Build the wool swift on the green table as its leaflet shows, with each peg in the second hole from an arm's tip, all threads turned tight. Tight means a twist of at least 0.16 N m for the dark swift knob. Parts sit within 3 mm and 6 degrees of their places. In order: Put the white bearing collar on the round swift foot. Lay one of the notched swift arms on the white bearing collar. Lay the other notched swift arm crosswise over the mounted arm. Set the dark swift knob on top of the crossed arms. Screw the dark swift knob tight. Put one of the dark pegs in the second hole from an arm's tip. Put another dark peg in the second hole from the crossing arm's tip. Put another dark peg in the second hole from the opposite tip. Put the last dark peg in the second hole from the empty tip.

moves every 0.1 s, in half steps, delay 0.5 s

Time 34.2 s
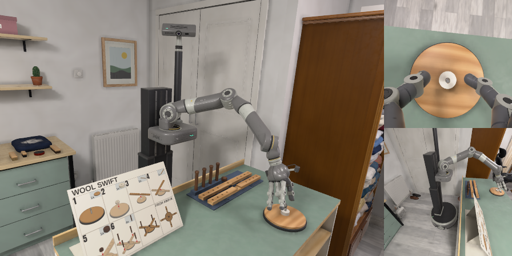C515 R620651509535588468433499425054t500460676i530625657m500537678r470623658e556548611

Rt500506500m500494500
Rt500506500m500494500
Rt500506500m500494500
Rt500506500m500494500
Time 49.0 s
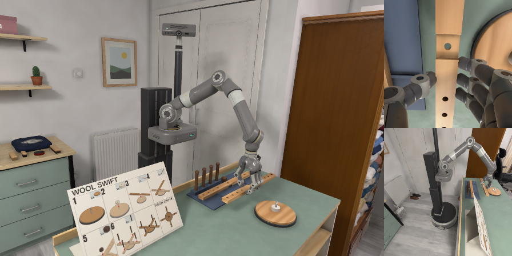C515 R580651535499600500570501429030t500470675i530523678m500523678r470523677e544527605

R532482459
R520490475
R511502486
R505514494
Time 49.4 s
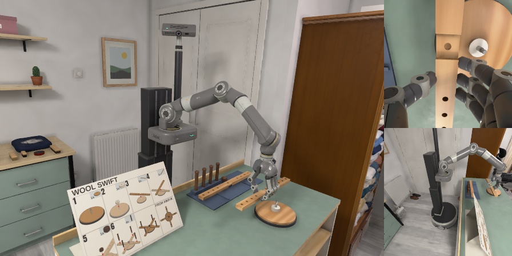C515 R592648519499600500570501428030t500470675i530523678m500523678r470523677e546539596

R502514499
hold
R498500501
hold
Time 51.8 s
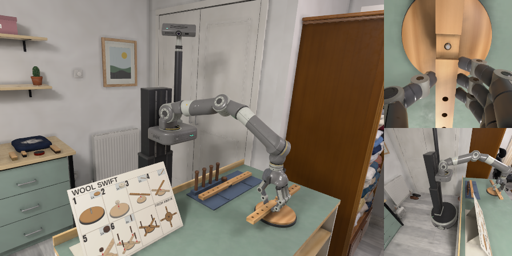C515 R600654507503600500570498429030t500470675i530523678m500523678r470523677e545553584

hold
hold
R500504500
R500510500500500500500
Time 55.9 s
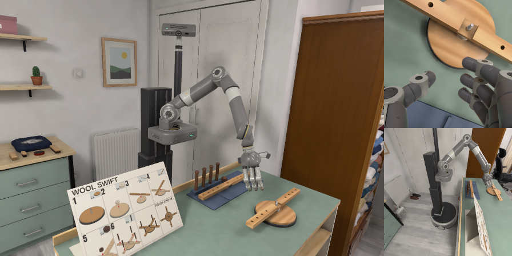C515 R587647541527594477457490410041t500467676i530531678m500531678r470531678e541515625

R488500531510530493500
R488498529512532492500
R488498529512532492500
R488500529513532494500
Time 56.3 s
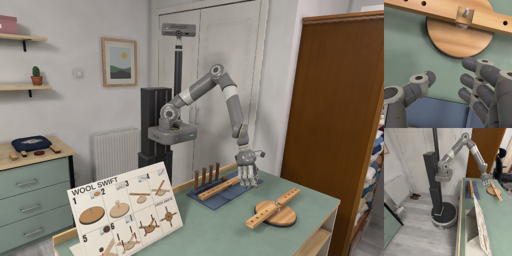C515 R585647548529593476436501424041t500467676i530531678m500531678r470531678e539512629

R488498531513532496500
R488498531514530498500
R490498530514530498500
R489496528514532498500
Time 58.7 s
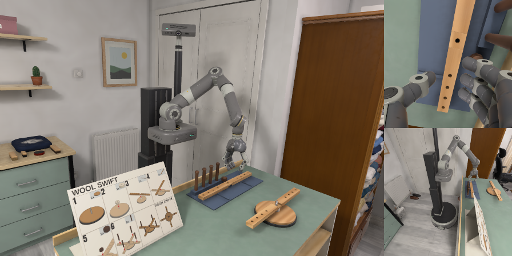C515 R571646592504600498423504563041t500467676i530531678m500531678r470531678e540520668

hold
hold
R500508500
R499520498
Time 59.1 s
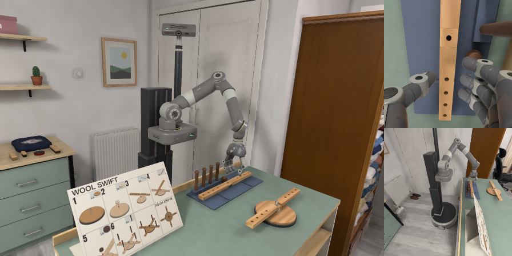C515 R570653593500600500429500571041t500467676i530531678m500531678r470531678e544526669

R499530498
R498536499
R498536499
R499532498
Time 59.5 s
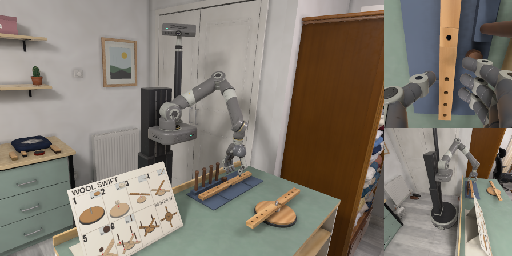C515 R570653594500600500429500571041t500467676i530531678m500531678r470531678e545526669

R500528500
R500522500
R500512500
R498504501
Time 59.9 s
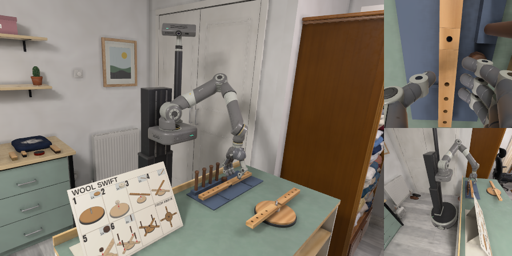C515 R570661593500600500429500570041t500467676i530531678m500531678r470531678e548531667

hold
R500500500
Rt500504499i500497500m500498500r500498500
Rt500506499i500495500m500495500r500496500
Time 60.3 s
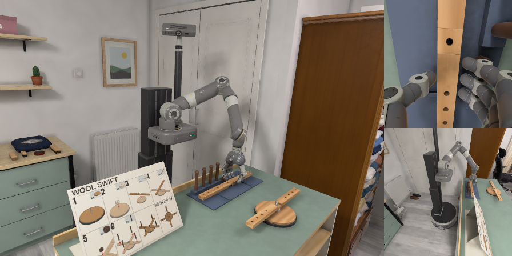C515 R570666593500600500429500571041t500467676i530531678m500531678r470531678e550534666

Rt500506500i500495500
Rt500501500i500495500m500495500r500496500
Rt500499500i500499500m500499500r500500501
Rt500507498i500496499m500497499r500497499
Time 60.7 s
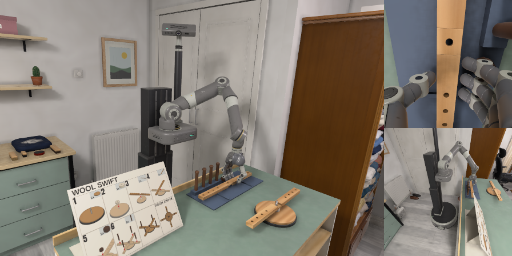C515 R570667593500600500429500570041t500467676i530531678m500531678r470531678e550534666

Rt500517495i500493498m500494498r500493498
Rt500525491i500488496m500489497r500489496
Rt500523491m500489497
R500490500i500487496m500488496r500488496
R500476500
R501454498500492500500r500488497
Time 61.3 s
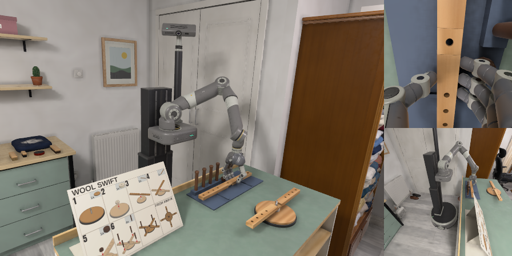C515 R570667593500600500429500571033t500471676i530527678m500527678r470527678e550534666

R504436493500484500500
R512430478498476501500
R520432463498468501500
R528442452501466502500
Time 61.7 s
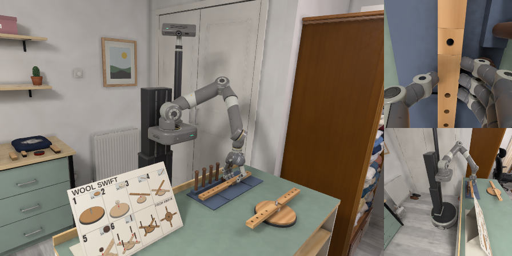C515 R570665593500600500429500571030t500473675i530526678m500527678r470527677e549532666

R528452446501466502500
R527460444500464500500
R525464445500464500500
R523468445498466501500
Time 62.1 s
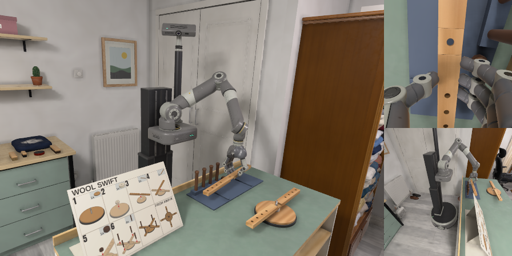C515 R572652590501600500419501559030t500473675i530526678m500527678r470527677e544523663

R522470448498466499500
R520470448499466498500
R520472446500466500500
R519474444498466501500
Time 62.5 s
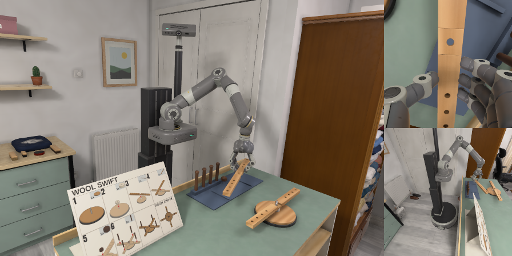C515 R578641578500600501406500535030t500473675i530526678m500527678r470527678e544519652

R522474446498464499500
R522476446499464498500
R519478442499466498500
R522484439498466499500
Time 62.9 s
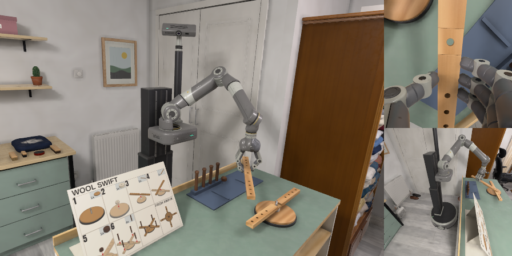C515 R583635566500600500400500508030t500473675i530526678m500527678r470527678e544517641

R524488439498466501500
R526500438500466500500e511532445
R525512436499466498500
R524532441499466498500
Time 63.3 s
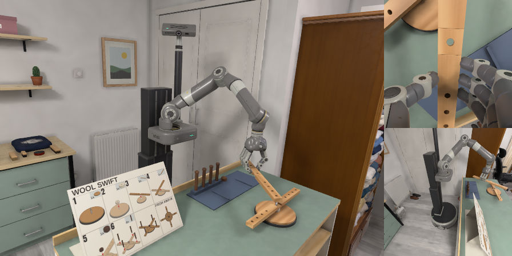C515 R588630553500600500402500480030t500473675i530526678m500527678r470527678e544518629

R524548447499466498500
R518562463498470499500
R510566478497474497500
R504554493499484496500
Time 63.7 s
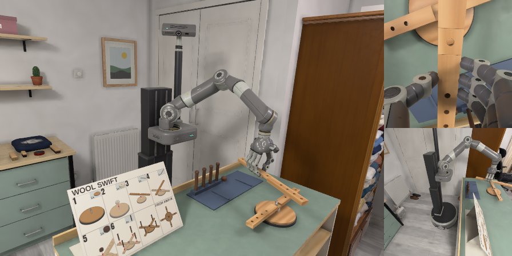C515 R593629539499600500411500455030t500473675i530526678m500527678r470527678e546525616

R502536499499494498500
R500518500498498499500
R501504502
hold
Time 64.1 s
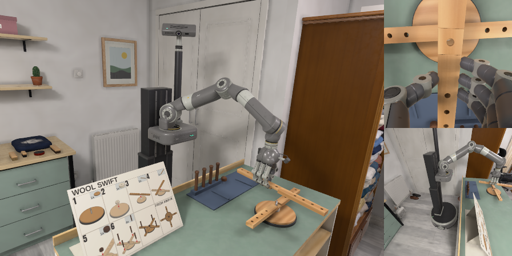C515 R598640529499600500425500434030t500473675i530526678m500527678r470527678e549536606

hold
R502510499498502499500
R502520501496502499500
R501526502496502501500
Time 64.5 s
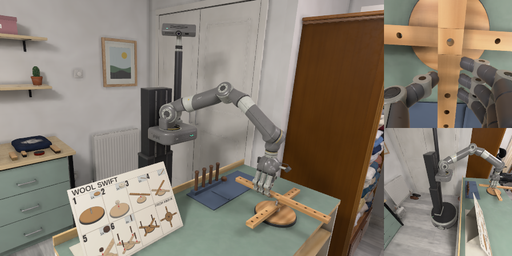C515 R598647528500600500429500430030t500473675i530526678m500527678r470527678e549538605

R500526500
R500524500498500499500
R500520500
R500512500
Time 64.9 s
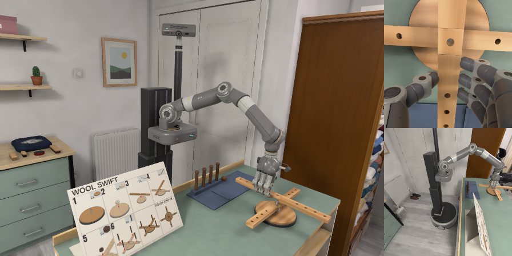C515 R599649529500600499428499430030t500473675i530526678m500527678r470527678e550539605

hold
hold
hold
R499498502
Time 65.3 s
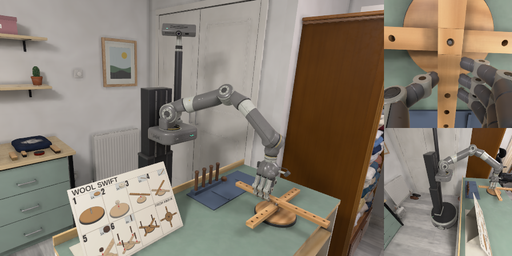C515 R599655529500600497428498431030t500473675i530526678m500527678r470527678e551542605

R499500502498500501500
R500502500
R500506500
R500506500i500486495m500487496r500489497
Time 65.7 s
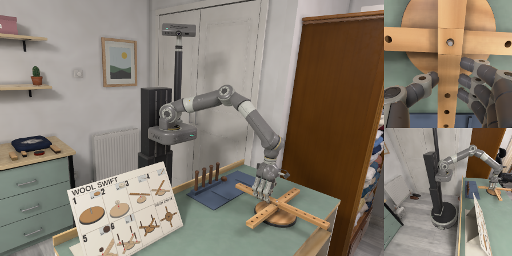C515 R599656529500600497428498431030t500473675i530526678m500527678r470527678e552542605

R500506500
hold
hold
hold
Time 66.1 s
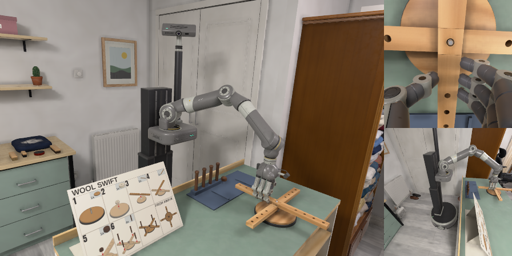C515 R599657529499600497428497431030t500473675i530526678m500527678r470527678e552542606

R498504501
R500508500500500500500t500516494i500490497m500490497r500491498
R500506500t500506498i500496499m500497499r500497499
Rt500499500i500501500m500501500r500501500
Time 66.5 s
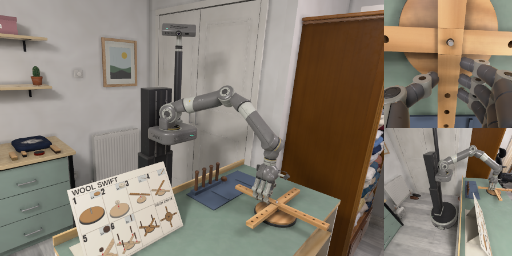C515 R599658529499600497428497431030t500473675i530526678m500527678r470527678e552543605

Rt500498500i500502500m500502500r500502500
Rt500497500i500503500m500503500r500503500
Rt500496500i500504500m500504500r500504500
hold
Rt500497500i500503500r500502500
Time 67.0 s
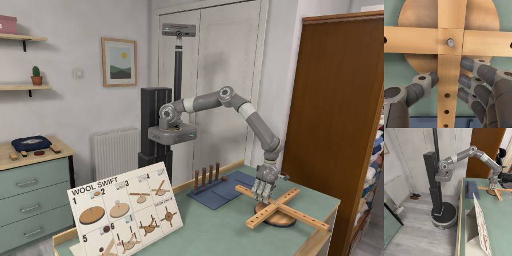C515 R599659529499600497428497431031t500472675i530527678m500527678r470527678e552544605

Rt500498500
Rt500498500
hold
R500492500
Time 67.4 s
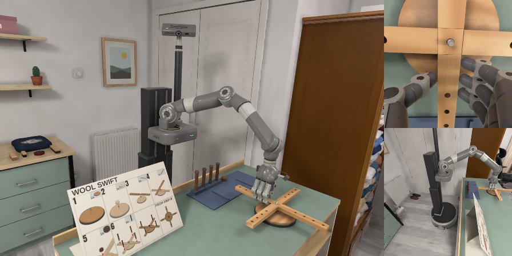C515 R599659529499600497428497431039t500469676i530530678m500531678r470531678e552544605

R500482500
R500472500
R500466500
R500470500
R500480500
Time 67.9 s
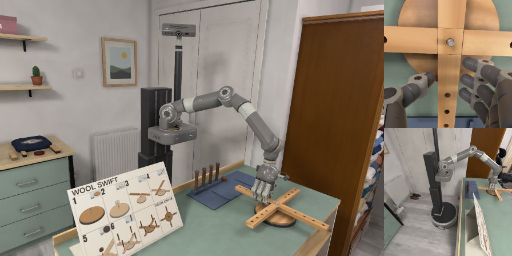C515 R599658529499600497428497431043t500466676i530532678m500532678r470532678e552543605

R500490500
R500496500
hold
hold
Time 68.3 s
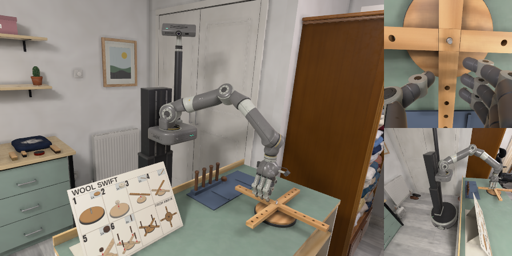C515 R599653529499600496428497431043t500466676i530532678m500532678r470532678e551541606

Ri500501500m500501500r500501501
Rt500491503i500513503m500509502r500515503
Rt500472506i500540504m500527505r500543503
Rt500454503i500574489m500540503r500565494
Rt500451498i500568483m500548498r500573479
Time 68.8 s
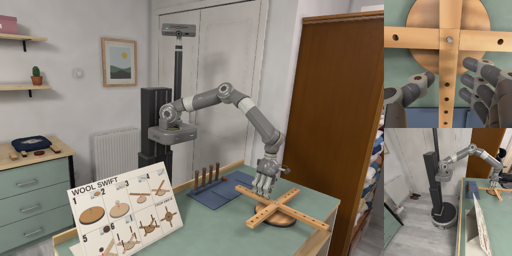C515 R599651529499600497428497431043t500466676i530532678m500532678r470532678e551539606

Rt500466496i500552476m500535496r500553476
Rt500483496i500523486m500520496r500523487
Rt500490496i500514490r500512491
hold
R498498501t500500498m500496499
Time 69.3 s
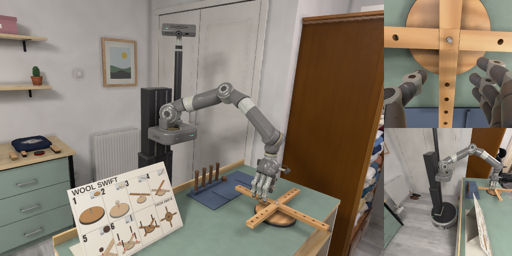C515 R599651529499600497428497431104t500435682i530586679m500563683r470583680e551539606

R493492506499496498500t500511500m500488500
R485486513497492497500t500512500
R471480529494486495500t500511500m500489500
R463476544493480492500t500508499m500490499
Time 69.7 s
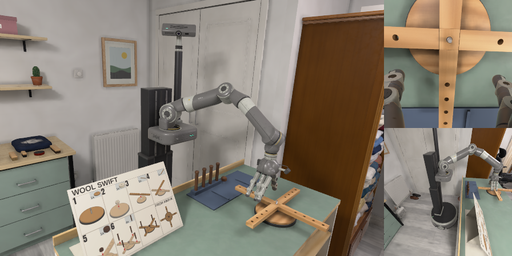C515 R599651529499600497428497431152t500410677i530622659m500590679r470622659e551539606

R458476554491476490500t500507499m500490499e467422549
R455478559489472491500t500506499m500490499
R460480562490470493500t500506500m500488500
R463480559490470493500t500507500m500487500
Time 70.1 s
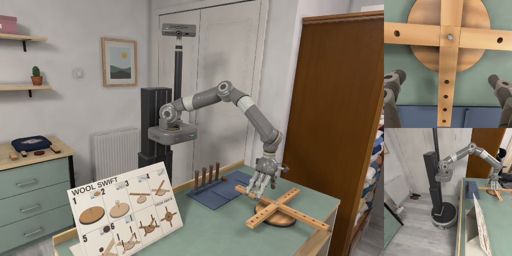C515 R596649531501600495431497428137t500419676i530624657m500579679r470624658e548532610

R467482558490470495500t500508500m500487500
R469484557491470496500t500509500m500488500
R469486557493468498500t500509500m500488500
R469486557493468498500t500509500m500488500
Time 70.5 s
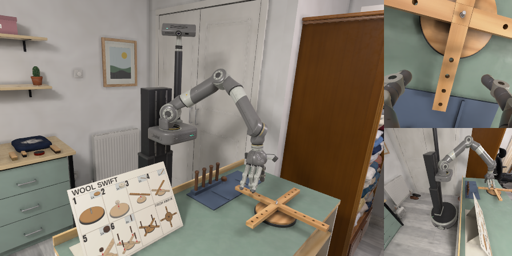C515 R587644543511599489447496415116t500427676i530624657m500566678r470624658e539514620

R471486557494468500500t500509500m500488500
R473486558495466504500t500510500m500495500
R473488558498466507500t500510500m500495500
R473490556498468507500t500510500m500497500
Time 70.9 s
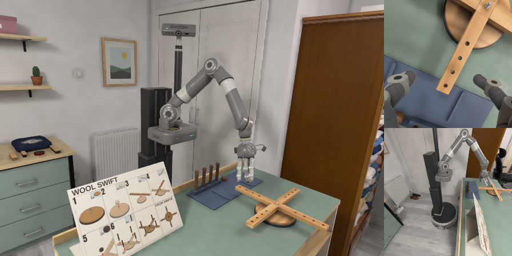C515 R580640556519597484469490406093t500435676i530624657m500551678r470624658e526501625

R471494557498468509500t500512500
R471496558501468512500t500512500m500498500
R473500558504470513500t500502499i500499500m500494499r500500499
R473504556504470513500t500508498i500496504m500483496r500498502
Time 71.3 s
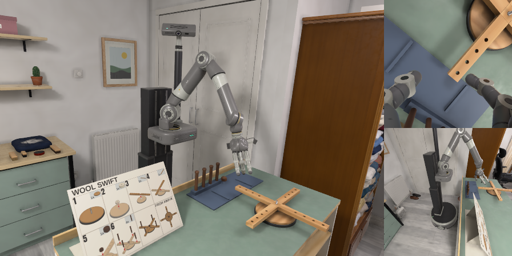C515 R574637568522596484491486401073t500443676i530624657m500540678r470624658e517495627

R468512555505470515500t500502500i500501500m500498500r500501499
R468520555505470515500t500510499i500497502m500491498r500501499
R470536548505470515500t500501501i500502498m500510502r500504496
R474552541507472517500i500502498r500504496
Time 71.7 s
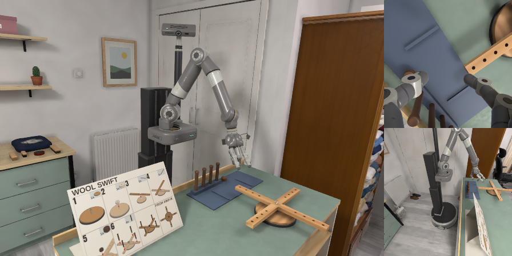C515 R567635582519598489521485403056t500457676i530624657m500537678r470624658e509490632

R483560526506476515500i500503497m500509502
R491560513505480511500i500505496
R495548506504488505500i500505496
R498530501501496502500i500505496
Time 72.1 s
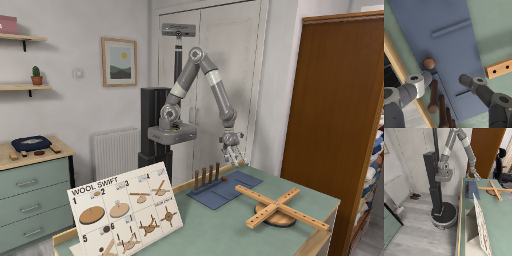C515 R560639595510599495544491411042t500462675i530621660m500528676r470621661e509490633

R498514501
hold
hold
hold
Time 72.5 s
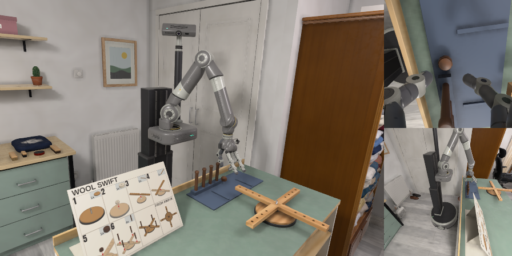C515 R557652600500600500560500420051t500461676i530621661m500536678r470621661e520496630

R500510500t500502499i500501499m500497499r500504497
R500522500t500506499i500499501m500491498r500501499
R499532498502498499500t500503499i500501499m500496499r500503497
R498536499t500507499i500499501m500491498r500499501
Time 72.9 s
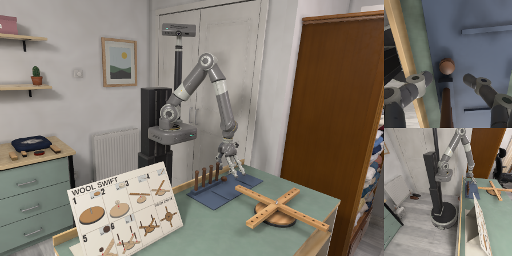C515 R556655600500600500560500420052t500461676i530623658m500536678r470621661e522497629

R498536499t500499501i500502498m500504502r500502498
R500532500t500498501m500504501
R500526500r500501499
R500520500i500503497r500504496
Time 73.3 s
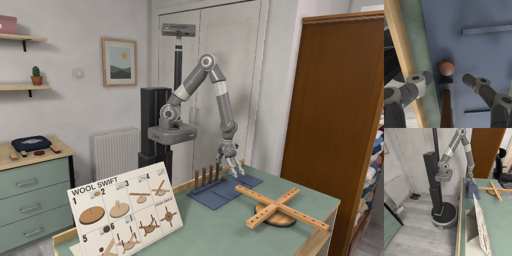C515 R556658600500600500561500420044t500464675i530622659m500532677r470622659e525500627

R500510500m500501500
Ri500504496r500504496
R498500501
hold
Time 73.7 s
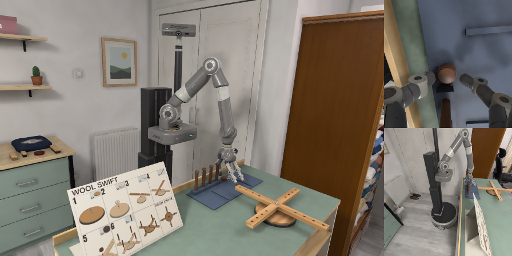C515 R556666600500600501561501421045t500465676i530622660m500533678r470621660e530505622

R500500500t500504500i500503497m500496500r500503497
Rt500505500
Rt500505500m500496500r500503497
Rt500505500m500496500
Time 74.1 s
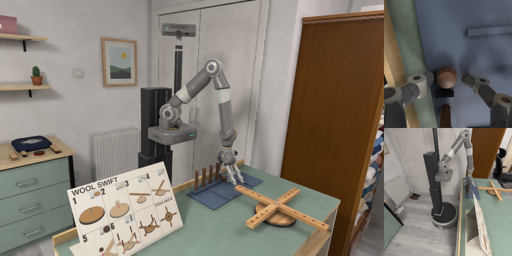C515 R556668600500600500561500421047t500464676i530622660m500534678r470622659e531506621

Rt500505500m500496500
Rt500505500m500496500
Rt500505500m500496500
Rt500503499i500503497m500494499r500503497
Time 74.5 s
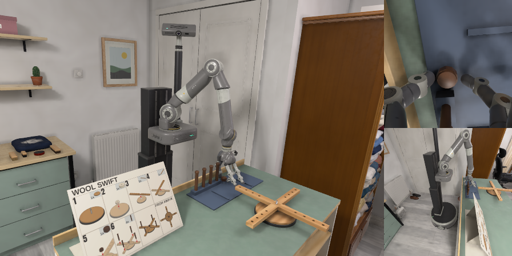C515 R556668600500600500561500421042t500466676i530621660m500532678r470621660e531506621

Rt500510497i500499500m500483495r500500499
Rt500517494i500496503m500473490r500496503
R500498500t500518493i500494505m500472488r500494505
R500486500t500520493i500495504m500471488r500494504
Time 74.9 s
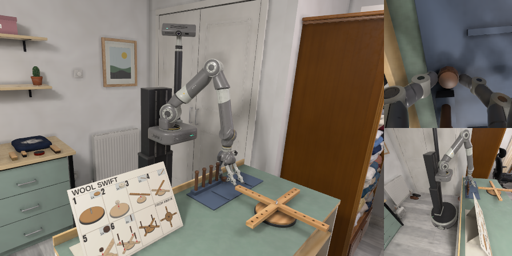C515 R556668600500600500561500421033t500472676i530621660m500528678r470621660e531506621

R502470499499498498500i500496503r500496503
R505450496496492495500r500496502
R507434490496484493500i500497502r500495503
R522426477493478490500
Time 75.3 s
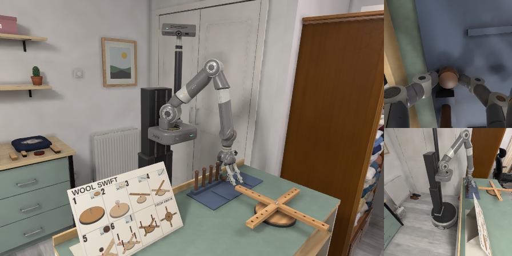C515 R556668600500600500561500421029t500473676i530614666m500526678r470614666e531505621

R539426462490472486500i500498501r500494504
R547440449490470486500e463478501
R551458439488468489500i500498501r500495502e482492489
R554476434487468491500i500496502r500499500
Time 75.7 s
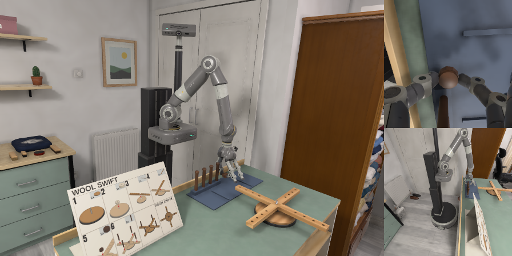C515 R557657599504600499566496425029t500473675i530610669m500526678r470608670e522498625

R553488430487468491500i500496503r500499500
R551498431486468494500i500495502r500496502
R548502428487468498500
R546508428488466501500i500501499
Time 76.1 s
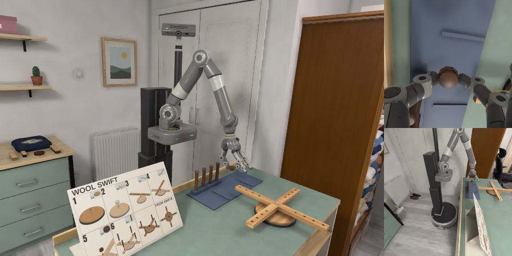C515 R567644588515599493581483443029t500473675i530607670m500526678r470602674e513493625

R547510426488466503500i500497501r500497501
R544512424492466507500i500495502
R544512424495466510500
R544512424497466511500i500495502r500499500
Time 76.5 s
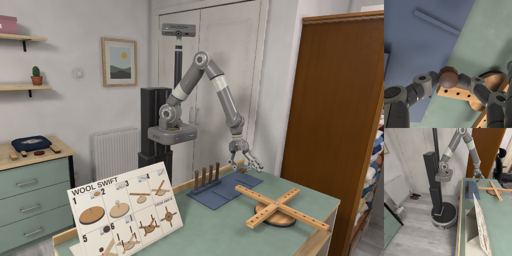C515 R579643572521597488591476467029t500473675i530601674m500526678r470599675e517497616

R543510421500468513500
R543506421502470514500
R543502419502470514500
R542498423503472512500
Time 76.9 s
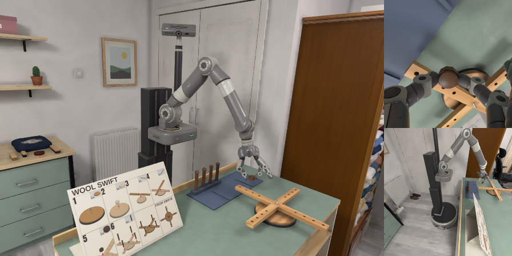C515 R589645556519597487598480495029t500473675i530597675m500526678r470596676e523505605

R539494428505476511500
R537490433505478511500
R536488437505482509500
R530488452504488505500
